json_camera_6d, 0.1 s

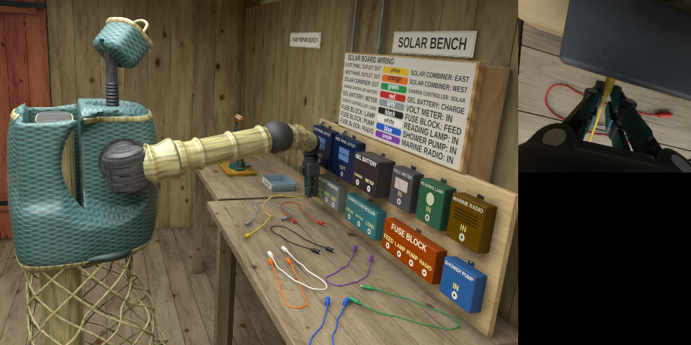R 236 91 2205, 5 96 28, 29 26 -92, 14. Base. Camera 726, 5 -97 -26
{"arm": {"position": [0.236, 0.091, 2.205], "rotation": [0.956, -0.129, 0.264, 0.290, 0.258, -0.922], "gripper": 0.014}, "base": [0.000, 0.000, 0.000]}

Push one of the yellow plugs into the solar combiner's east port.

{"arm": {"position": [0.236, 0.090, 2.205], "rotation": [0.956, -0.130, 0.265, 0.290, 0.258, -0.922], "gripper": 0.051}, "base": [0.000, 0.000, 0.000]}
